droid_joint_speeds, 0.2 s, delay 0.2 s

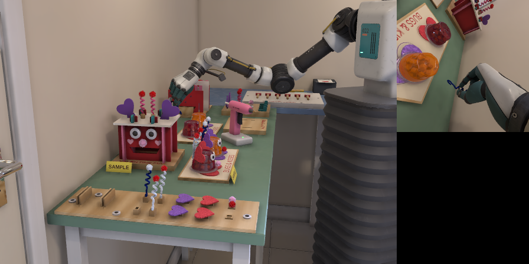R joints 29 39 84 52 -67 -58, 590 -463 93, 37 -30 -88, 70 71 6, 0, tips 15 36 124, 16 57 125, 6 44 65, -10 41 58, -21 41 53. Torso joints 360. Base. Camera 1045 1137 434, -31 -91 -27, -95 32 0

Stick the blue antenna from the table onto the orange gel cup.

[-0.67, 0.20, 0.67, 0.17, 0.48, -1.44, 1.00, 0.000, 0.006, 0.000, 0.000, 0.000, 0.000, 0.000, 0.000, -0.005, -0.005, 0.006, -0.007, -0.001, 0.005, -0.003, 0.000, 0.000, 0.000, 0.00]
